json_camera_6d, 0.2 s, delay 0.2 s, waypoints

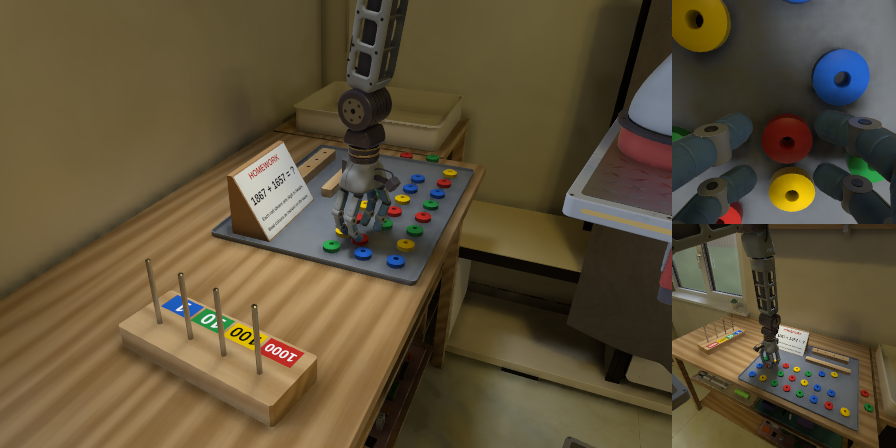R 52 6 1104, 0 88 48, -73 33 -60, 36, tips 18 -26 146, 18 26 147, -18 26 147, -18 -26 147. Base. Camera 587, 1 -87 -49
{"arm": {"position": [0.052, 0.006, 1.104], "rotation": [0.682, 0.353, -0.640, -0.731, 0.329, -0.598], "gripper": 0.036, "thumb": [0.018, -0.026, 0.146], "index": [0.018, 0.026, 0.147], "middle": [-0.018, 0.026, 0.147], "ring": [-0.018, -0.026, 0.147]}, "base": [0.000, 0.000, 0.000]}

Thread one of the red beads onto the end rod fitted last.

{"arm": {"position": [0.049, 0.025, 1.115], "rotation": [0.680, 0.355, -0.641, -0.733, 0.328, -0.596], "gripper": 0.036, "thumb": [0.018, -0.027, 0.147], "index": [0.018, 0.026, 0.147], "middle": [-0.018, 0.026, 0.147], "ring": [-0.018, -0.026, 0.147]}, "base": [0.000, 0.000, 0.000]}
